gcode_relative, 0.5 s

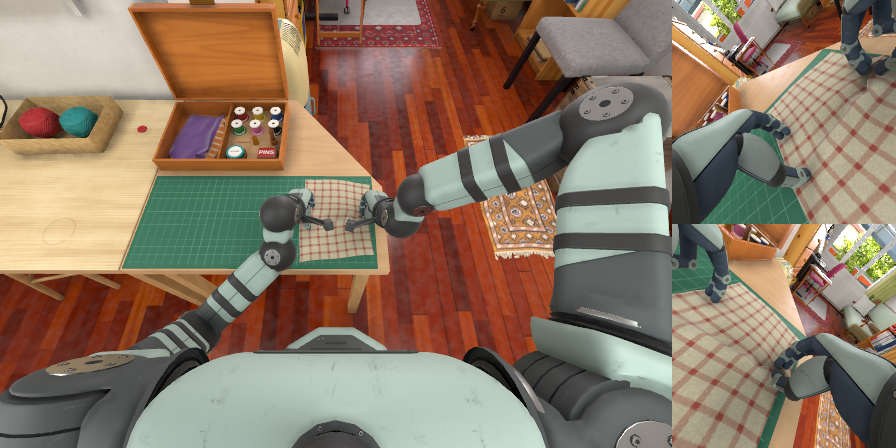R 460 -73 763, 3 21 -98, 100 -2 3, 8, tips 14 36 99, 18 53 103, 5 61 103, -9 34 53. L 463 68 764, 1 -11 -99, -100 2 -1, 53, tips 13 -6 104, 20 -69 105, 6 -73 105, -9 -33 56. Base. Head 0 62. Camera 118 0 1367, 47 0 -88, 0 -100 0

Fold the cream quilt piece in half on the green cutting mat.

T1 G91 G1 X0.3 Y-0.1 Z-0.3 A0.0 B0.0 C0.0 S13.1
T1 M100 (thumb) -1.6 -11.7 5.4
T1 M100 (index) 1.3 0.6 1.5
T1 M100 (middle) 0.3 0.2 1.7
T1 M100 (ring) 0.0 0.1 -2.6
T2 G91 G1 X0.0 Y0.0 Z0.0 A0.0 B0.0 C0.0 S18.6
T2 M100 (thumb) 0.5 -7.1 0.6
T2 M100 (index) 0.0 6.3 0.3
T2 M100 (middle) -0.6 9.9 0.4
T2 M100 (ring) 0.0 -0.3 -0.1
